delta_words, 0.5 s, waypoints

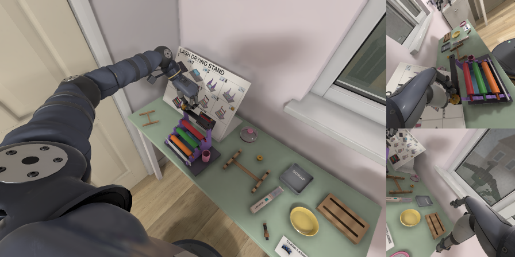R 454 475 21, 8 94 33, 21 -34 92, 96, tips 15 -12 123, 24 105 125, 7 107 126, -10 40 66, -21 39 60. L -23 538 544, 1 100 1, -88 1 48, 0, tips 11 -50 118, 22 -46 120, 6 -57 124, -10 -43 56, -22 -42 51. Base. Head 33 51. Camera 704, 0 78 62, 100 0 0

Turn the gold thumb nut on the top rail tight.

R right 0i500501500m500500500r500500500l501500500 L left 1 down 1 open 1t505510505i501490504m500501500r500501504l500501504 B500500500 E499500
